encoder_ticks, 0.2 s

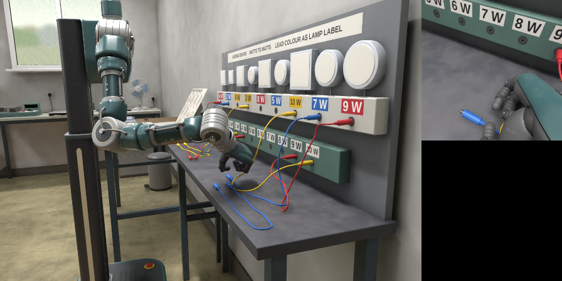R joints -5 24 35 91 66 -85 -30, 401 -367 817, -8 48 -88, 99 17 0, 10, tips 18 29 106, 17 65 108, 7 44 74, -10 40 66, -21 39 60. Torso joints 752. Base. Camera 124 -1269 1085, 22 96 -18, 97 -23 -3
1987,2318,2448,3083,2804,1075,1711,10,18,29,106,17,65,108,7,44,74,-10,40,66,-21,39,60,752,0,0,2048

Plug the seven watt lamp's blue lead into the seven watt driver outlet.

1975,2305,2459,3108,2792,1088,1741,10,17,29,106,17,65,108,7,44,73,-10,40,65,-21,39,60,752,0,0,2048
